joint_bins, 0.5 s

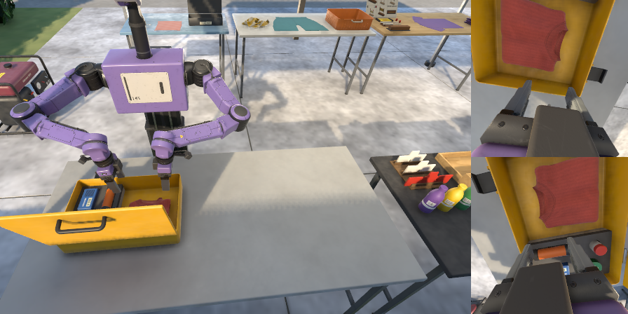R joints 78 44 95 108 -65 -101 5, 473 -122 173, 0 10 -99, 100 -2 0, 70. L joints 69 34 106 102 -68 -112 11, 479 71 172, 0 -10 -99, -100 2 -1, 70. Torso joints 818. Base. Camera 1203 246 999, -71 11 -70, 12 99 3

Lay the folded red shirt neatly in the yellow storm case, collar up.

124 127 126 130 117 134 129 156 124 127 126 129 119 134 128 158 128 128 128 128
